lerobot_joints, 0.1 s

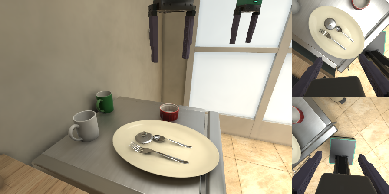R joints 132 7 -91 85 131 -97 80, 386 63 330, 0 0 -100, 0 -100 0, 80. L joints 37 128 -16 111 128 -102 7, 288 446 316, 0 0 -100, 0 -100 0, 80. Torso joints 766. Camera -35 650 375, 84 -34 -42, -39 -92 -3
{"right_j1.pos": 131.5, "right_j2.pos": 7.1, "right_j3.pos": -90.8, "right_j4.pos": 84.7, "right_j5.pos": 130.8, "right_j6.pos": -97.5, "right_j7.pos": 80.1, "right_grip.pos": 100, "left_j1.pos": 37.2, "left_j2.pos": 127.9, "left_j3.pos": -16.1, "left_j4.pos": 111.1, "left_j5.pos": 127.9, "left_j6.pos": -101.7, "left_j7.pos": 7.3, "left_grip.pos": 100, "t1.pos": 765.6}

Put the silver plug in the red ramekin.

{"right_j1.pos": 131.6, "right_j2.pos": 7.1, "right_j3.pos": -90.8, "right_j4.pos": 84.7, "right_j5.pos": 130.9, "right_j6.pos": -97.6, "right_j7.pos": 80.2, "right_grip.pos": 100, "left_j1.pos": 37.3, "left_j2.pos": 127.9, "left_j3.pos": -16.1, "left_j4.pos": 111.1, "left_j5.pos": 128.0, "left_j6.pos": -101.8, "left_j7.pos": 7.3, "left_grip.pos": 89, "t1.pos": 765.6}
